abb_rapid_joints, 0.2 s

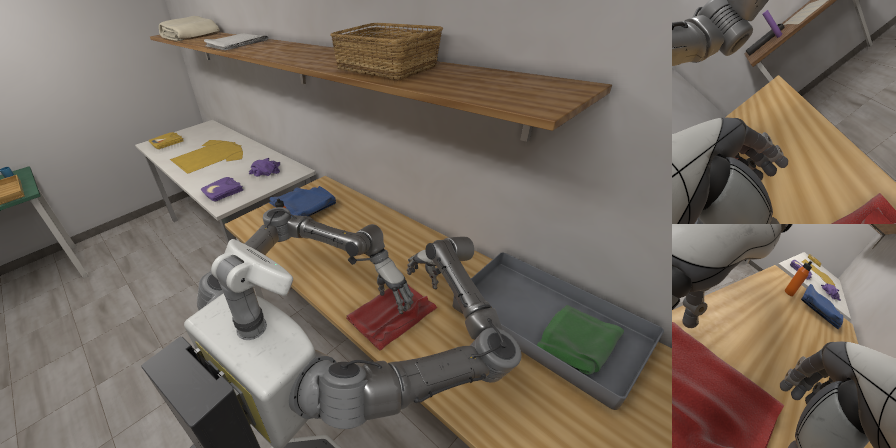R joints 66 45 -50 94 94 -66 -24, 686 -80 168, 1 5 -100, 19 98 5, 89, tips 10 -1 134, 25 104 136, 7 103 136, -12 104 131. L joints 76 42 -67 113 99 -55 -19, 534 -51 168, -1 -6 -100, 19 98 -6, 88, tips 10 1 134, 25 -103 136, 7 -103 136, -11 -104 132. Torso joints 692. Base. Camera -185 -547 1131, 57 57 -58, 66 -75 -9
T_ROB_R: MoveAbsJ [65.6,44.9,-50.2,93.8,93.8,-66.3,-24.2], vmax, fine, tool0;
T_ROB_R: g_MoveTo 88.8;
T_ROB_R: Set_thumb [10.0,-1.5,134.4];
T_ROB_R: Set_index [25.3,103.9,135.6];
T_ROB_R: Set_middle [7.0,103.2,135.6];
T_ROB_R: Set_ring [-11.8,104.4,131.3];
T_ROB_L: MoveAbsJ [76.5,41.7,-67.2,112.7,98.5,-54.7,-19.2], vmax, fine, tool0;
T_ROB_L: g_MoveTo 88.3;
T_ROB_L: Set_thumb [10.0,1.4,134.3];
T_ROB_L: Set_index [25.1,-103.1,135.6];
T_ROB_L: Set_middle [6.8,-103.1,135.8];
T_ROB_L: Set_ring [-11.2,-104.4,131.7];
Set_torso [691.8];
Set_base [0.0,0.0,0.0];

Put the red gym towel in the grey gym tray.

T_ROB_R: MoveAbsJ [65.5,45.0,-50.1,93.6,94.0,-66.2,-24.5], vmax, fine, tool0;
T_ROB_R: g_MoveTo 88.9;
T_ROB_R: Set_thumb [9.9,-1.3,134.4];
T_ROB_R: Set_index [25.2,104.1,135.6];
T_ROB_R: Set_middle [6.9,103.4,135.6];
T_ROB_R: Set_ring [-11.7,104.6,131.3];
T_ROB_L: MoveAbsJ [76.6,41.5,-67.3,112.5,98.5,-54.8,-19.1], vmax, fine, tool0;
T_ROB_L: g_MoveTo 88.2;
T_ROB_L: Set_thumb [9.9,0.9,134.3];
T_ROB_L: Set_index [25.1,-103.0,135.6];
T_ROB_L: Set_middle [6.4,-103.1,135.8];
T_ROB_L: Set_ring [-11.2,-103.8,131.6];
Set_base [-7.2,20.7,-0.2];
